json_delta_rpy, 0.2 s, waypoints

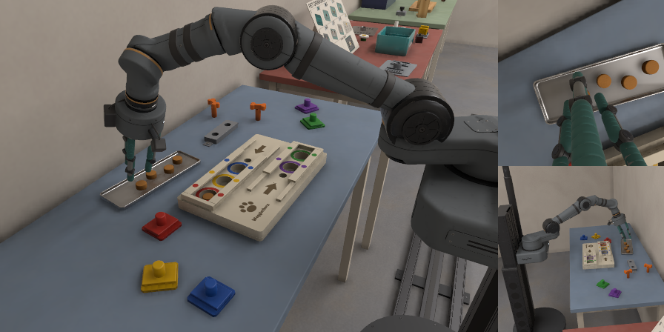R 764 211 60, 34 -8 -94, 27 -95 18, 42. Base. Camera 161 763 555, 40 -74 -54, -88 -47 0

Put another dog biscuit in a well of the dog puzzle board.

{"arm": {"position": {"x": 0.0, "y": 0.0, "z": -7.0}, "rotation": {"roll": 0.0, "pitch": -0.1, "yaw": 0.0}}, "base": {"forward": 0.0, "left": -0.2, "turn_left": 0.0}}
